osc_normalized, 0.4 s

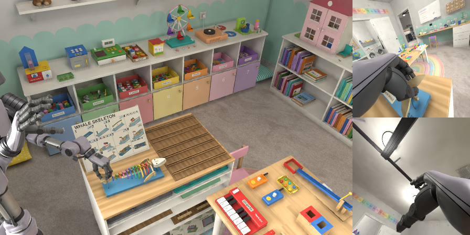R 461 -76 855, 87 49 4, -3 -3 100, 96, tips 15 -12 123, 26 105 124, 5 106 125, -16 106 122, -40 102 103. L 372 276 127, 25 -35 -90, -96 4 -28, 24, tips 14 -26 124, 22 -64 125, 5 -66 125, -12 -43 55, -28 -40 50. Base. Camera 910 -649 1388, -12 76 -64, 98 17 2

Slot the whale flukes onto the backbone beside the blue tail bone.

[0.000, 0.000, 0.000, 0.000, 0.000, 0.000, -1.00, 0.000, 0.000, 0.000, 0.000, 0.000, 0.000, 0.000, 0.000, 0.000, 0.000, 0.000, 0.000, 0.000, 0.000, 0.000, 0.003, 0.007, -0.012, -0.021, 0.017, 0.083, 0.81, 0.005, -0.003, 0.006, 0.000, 0.000, 0.000, 0.000, 0.000, 0.000, 0.000, 0.000, 0.000, 0.000, 0.000, 0.000, 0.000, 0.000, 0.000]
